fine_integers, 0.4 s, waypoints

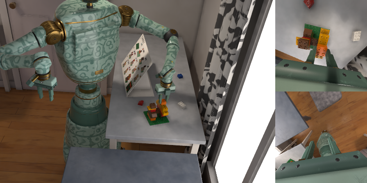R 303 -399 310, 0 0 -100, -81 -59 0, 45. L 481 248 129, -1 1 -100, 34 94 1, 30. Base. Camera 1481 -812 1265, -61 52 -60, 60 79 7
30292,-39922,31025,28011,-14212,-25,4548,48059,24838,12918,-5448,-30835,-118,3048,0,0,0

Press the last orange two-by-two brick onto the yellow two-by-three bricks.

30293,-39974,30975,28035,-14237,42,4451,48118,24971,12618,-5302,-30835,21,2066,-29,9,9
